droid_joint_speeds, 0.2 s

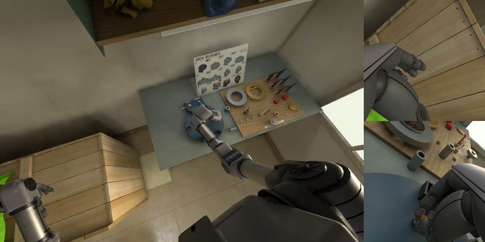R joints 9 3 64 -32 -85 112, 404 -408 62, 0 0 -100, -28 -96 0, 3, tips 12 36 123, 21 54 125, 5 55 125, -12 43 55, -28 40 51. L joints 12 37 99 23 -105 0, 411 524 292, -54 21 -82, -84 -13 52, 96, tips 15 12 123, 26 -105 124, 5 -106 125, -16 -106 122, -40 -102 103. Torso joints 786. Base. Camera 208 -29 943, 31 -19 -93, -53 -85 0

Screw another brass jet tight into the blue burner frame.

[-0.10, -0.01, 0.10, -0.08, 0.16, -0.16, 1.00, 0.000, 0.000, 0.000, 0.000, 0.000, 0.000, 0.000, 0.000, 0.000, 0.000, 0.000, 0.000, 0.000, 0.000, 0.000, -0.01, 0.01, 0.01, 0.01, 0.00, 0.01, 0.00, 0.000, 0.000, 0.000, 0.000, 0.000, 0.000, 0.000, 0.000, 0.000, 0.000, 0.000, 0.000, 0.000, 0.000, 0.000, 0.000, 0.000, 0.000, 0.00]
